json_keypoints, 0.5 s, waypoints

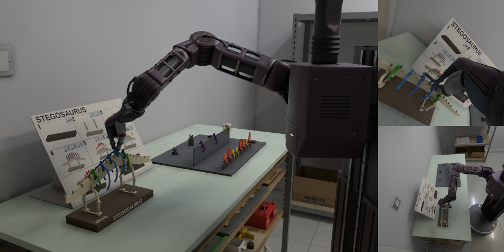R 598 -90 186, 5 -1 -100, 89 -46 5, 0, tips 14 29 104, 14 44 106, 5 38 54, -9 35 48, -18 35 44. Base. Camera 342 908 474, 4 -97 -22, -100 -4 0
{"arm": {"points": [592.5, -88.9, 305.7, 589.2, -85.4, 185.4, 607.0, -94.6, 186.3], "thumb": [13.6, 28.6, 104.5], "index": [14.2, 44.4, 105.8], "middle": [5.4, 37.8, 54.2], "ring": [-8.9, 35.2, 48.3], "little": [-18.0, 34.9, 43.5]}, "base": [0.0, 0.0, 0.000]}

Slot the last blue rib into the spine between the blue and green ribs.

{"arm": {"points": [592.9, -89.1, 296.9, 589.4, -85.3, 176.6, 607.6, -94.7, 177.5], "thumb": [15.3, 39.3, 101.1], "index": [15.1, 38.2, 103.4], "ring": [-8.1, 34.6, 49.0], "little": [-17.6, 35.0, 43.3]}, "base": [0.0, -0.2, 0.000]}
